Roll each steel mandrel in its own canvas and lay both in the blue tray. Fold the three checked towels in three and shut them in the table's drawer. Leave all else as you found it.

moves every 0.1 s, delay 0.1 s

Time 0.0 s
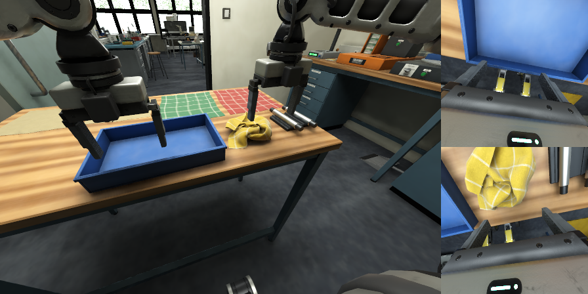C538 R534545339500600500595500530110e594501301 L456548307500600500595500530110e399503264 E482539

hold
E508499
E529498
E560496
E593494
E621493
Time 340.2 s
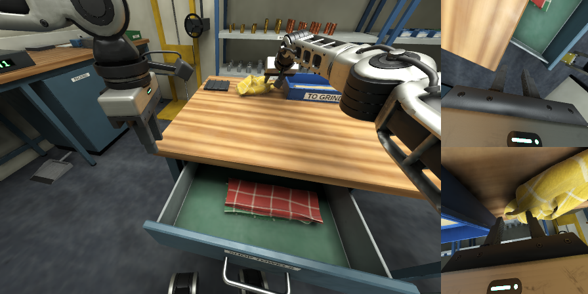C542 R557557418505571570400500507046e564522308 L465553308501600500507500400031e401494276 E497543

R499505498
R499504498
R500502498
R500501499
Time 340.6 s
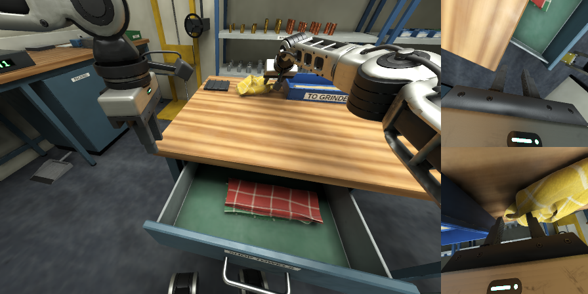C542 R557559417505571570400500507046e566521307 L465553308501600500507500400031e401494276 E497543

hold
R500501500500500500488
R499500500
hold
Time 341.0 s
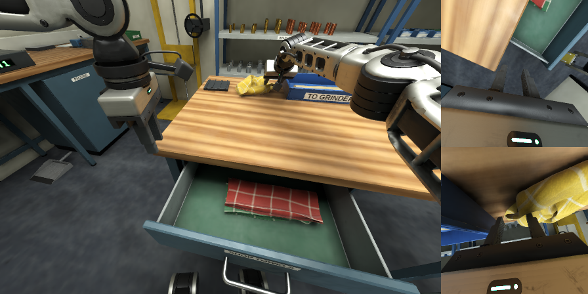C542 R557559417505571570400500507042e567521307 L465553308501600500507500400031e401494276 E497543

hold
hold
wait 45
R500500500500500500490
R499500501500500500490
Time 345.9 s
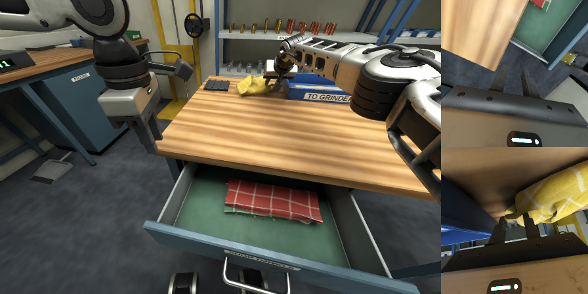C542 R557559417505571570400500507034e567521307 L465553308501600500507500400031e401494276 E497543

R499500501500500500490
R498500500500500500490
R499500500501500500490
R499499500501500500493
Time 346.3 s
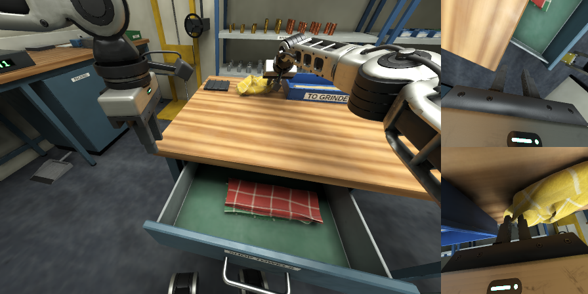C542 R556559417505571570400500507008e566521307 L465553308501600500507500400031e401494276 E497543

hold
R500500500500500500495
hold
hold
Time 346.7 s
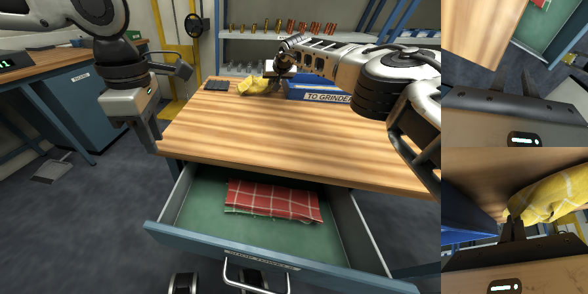C542 R556559417505570571400500507003e567521307 L465553308501600500507500400031e401494276 E497543

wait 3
R499496499
R498490497
R497483494
R495478491
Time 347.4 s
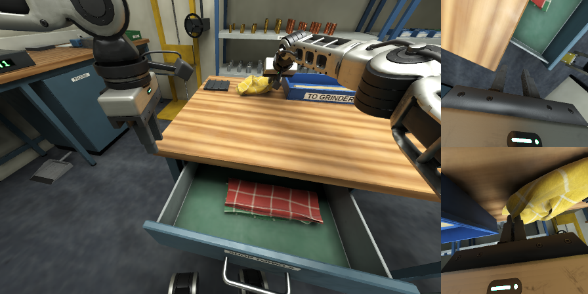C542 R556556416505570571400500507003e567520307 L465553308501600500507500400031e401494276 E497543

R494474489499500500500
R494473489
R494472487
R493471485
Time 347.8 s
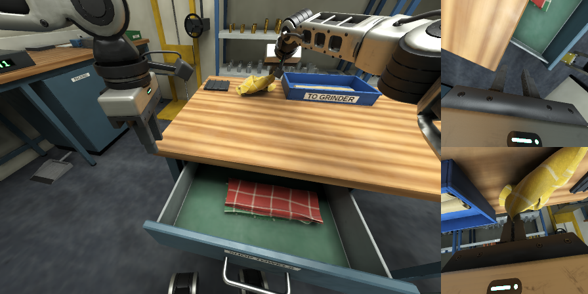C542 R553545412505571570400500507003e571512305 L465553308501600500507500400031e401494276 E497543

R492469482
R490468479e510475488
R490466476e510474486
R489464475e507476486
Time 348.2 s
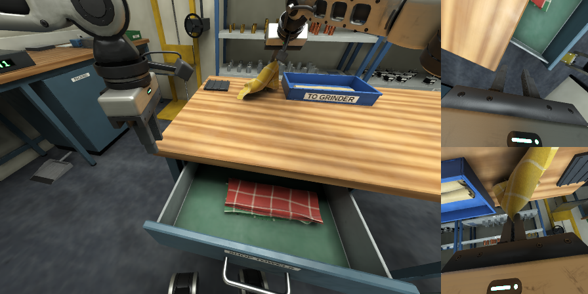C542 R549532403505571571400500507003e576503300 L465553309501600500507500400031e401494276 E497543

R490464474
R490465473
R491465473
R492466473
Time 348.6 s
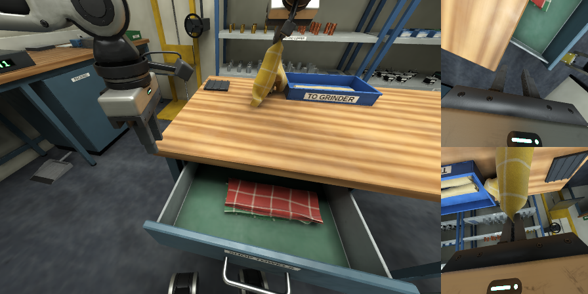C542 R545516392505571570400500507003e579493294 L465553308501600500507500400031e401494276 E497543

R493466471
R494466469
R494464467
R494463465
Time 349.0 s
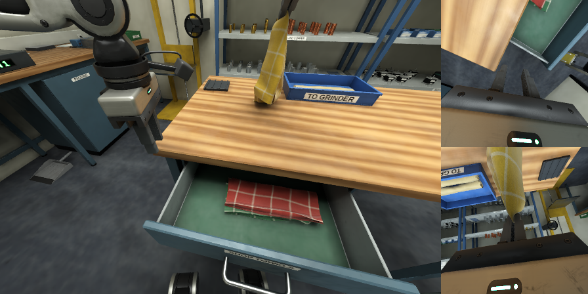C542 R542501379505571571400500507003e582486287 L465553309501600500507500400031e401494276 E497543

R493463464
R493463463
R493465465
R494468467e497483481
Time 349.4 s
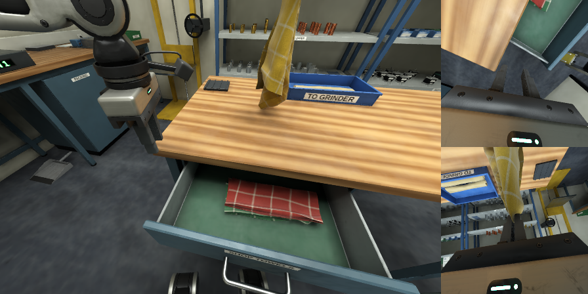C542 R539485363505571571400500507003e583478280 L465553308501600500507500400031e401494276 E497543

R495472471
R496476475
R497484483
R498490490
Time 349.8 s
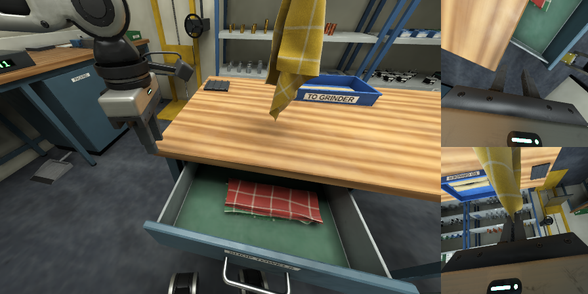C542 R537473351505571570400500507003e581472272 L465553309501600500507500400031e401494276 E497543

R499495495
hold
hold
hold
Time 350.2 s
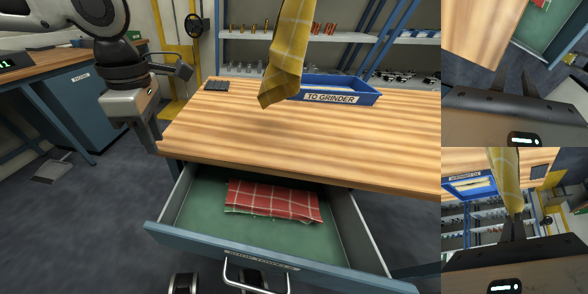C542 R537472349505571570400500507003e581471271 L465553308501600500507500400031e401494276 E497543

hold
hold
hold
hold
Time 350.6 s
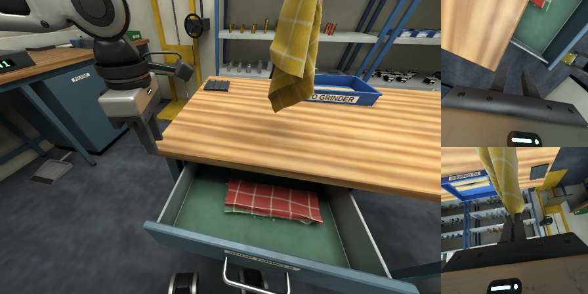C542 R537472349505571570400500507003e581471271 L465553308501600500507500400031e401494276 E497543

hold
hold
hold
hold
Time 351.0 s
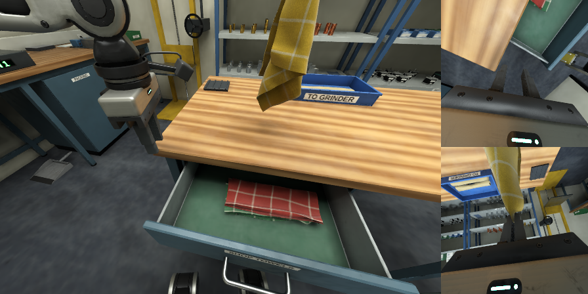C542 R537472349505571570400500507003e581471271 L465553308501600500507500400031e401494276 E497543

hold
hold
hold
hold
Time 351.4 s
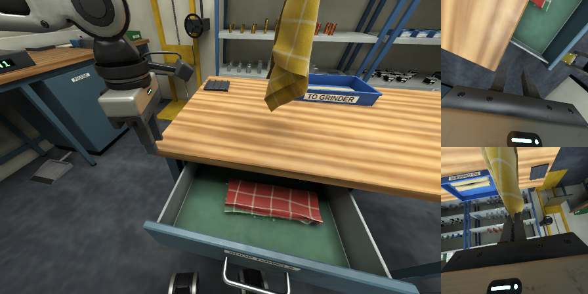C542 R537472349505571570400500507003e581471271 L465553308501600500507500400031e401494276 E497543

hold
hold
hold
hold
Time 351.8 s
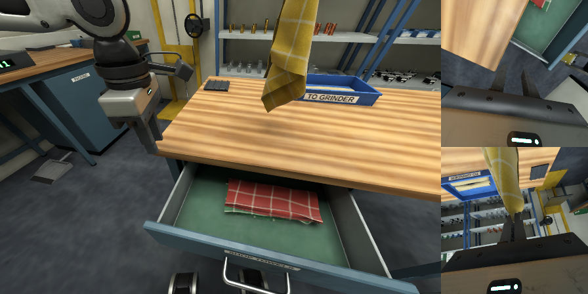C542 R537472349505571570400500507003e581471271 L465553308501600500507500400031e401494276 E497543

hold
hold
hold
hold
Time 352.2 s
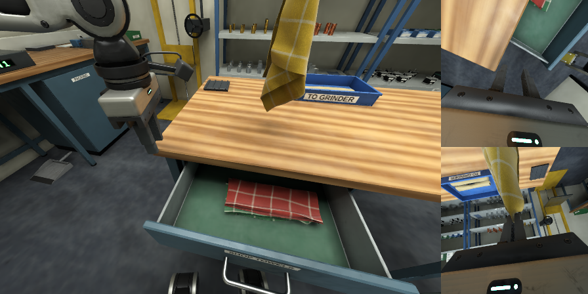C542 R537472349505571570400500507003e581471271 L465553308501600500507500400031e401494276 E497543

hold
hold
hold
hold
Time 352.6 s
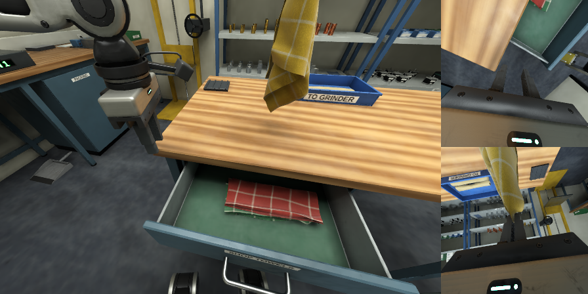C542 R537472349505571570400500507003e581471271 L465553308501600500507500400031e401494276 E497543

hold
hold
hold
hold
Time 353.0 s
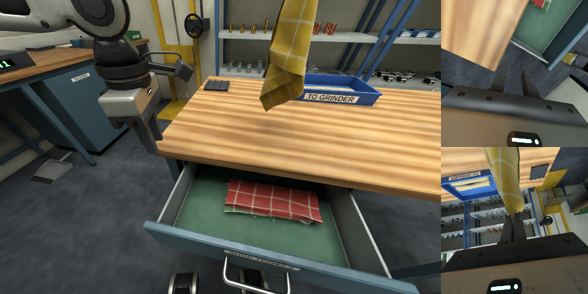C542 R537472349505571570400500507003e581471271 L465553308501600500507500400031e401494276 E497543

hold
hold
hold
hold
